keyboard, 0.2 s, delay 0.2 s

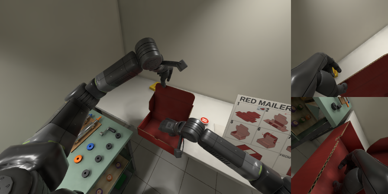R 112 556 344, 17 93 31, -86 -2 52, 19, tips 12 23 123, 15 71 124, 6 43 73, -10 40 65, -21 40 58. L 95 286 449, 11 98 17, -53 20 -82, 18, tips 15 -24 124, 15 -70 125, 6 -44 74, -10 -41 66, -22 -39 59. Base. Head 22 38. Camera 1392, -1 64 77, 100 2 0

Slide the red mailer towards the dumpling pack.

R> z8 L> f2 x18 thumb 1 -14 -4 index 2 14 -4 middle 0 0 -4 ring 0 -1 -3 little 0 0 -3
